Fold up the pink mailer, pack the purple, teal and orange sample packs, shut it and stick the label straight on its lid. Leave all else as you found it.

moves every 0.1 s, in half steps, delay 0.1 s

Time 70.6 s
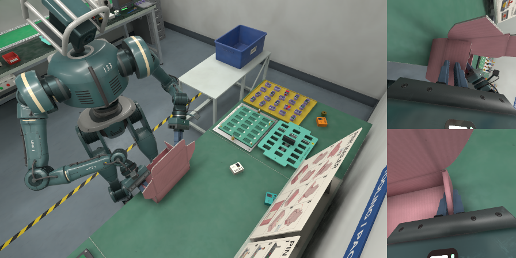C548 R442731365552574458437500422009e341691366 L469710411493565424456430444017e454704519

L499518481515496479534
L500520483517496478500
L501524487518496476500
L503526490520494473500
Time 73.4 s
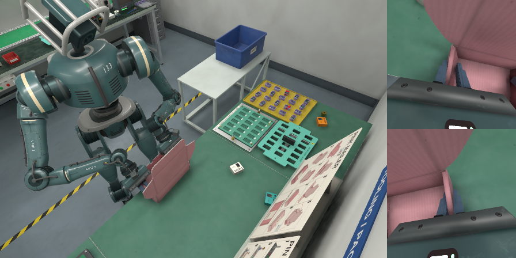C548 R442731365552574458438500422009e341691366 L474727405552575459439499421021e456710498

L510494505
L510492505
L510492505503498497494
hold
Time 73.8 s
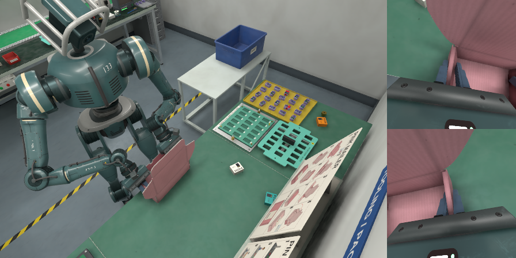C548 R442731365553574459438501422009e341691366 L474726405552575458438498421018e457710498

hold
L508498503502498499494
L508498503502498499494
hold
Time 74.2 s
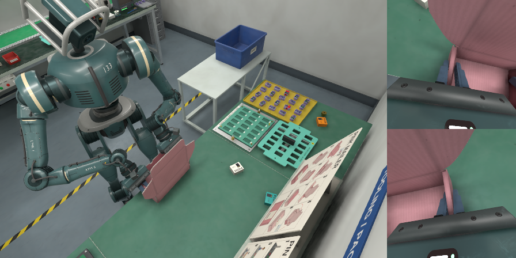C548 R442731365553574459438501422009e340691366 L474725405552575458439499421015e457710498

hold
L507496502501498497495
L507494502
L506494500
